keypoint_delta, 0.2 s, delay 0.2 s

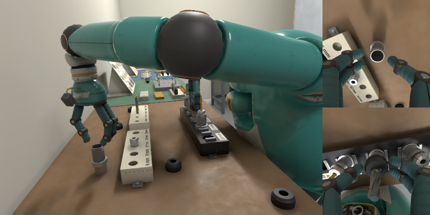R 108 211 767, 0 100 -3, 5 3 100, 46, tips 0 -32 146, 12 31 147, -12 31 147. L -183 214 524, 1 100 -1, -94 1 33, 41, tips 0 29 146, 12 -29 147, -12 -28 147. Base. Camera 1175, -2 27 96, 100 7 0

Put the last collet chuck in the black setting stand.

R498500498561500522449500484t500499500i500499500m500500500 L500500500504499498496499501t500500500i500500500m500500500 B500500500
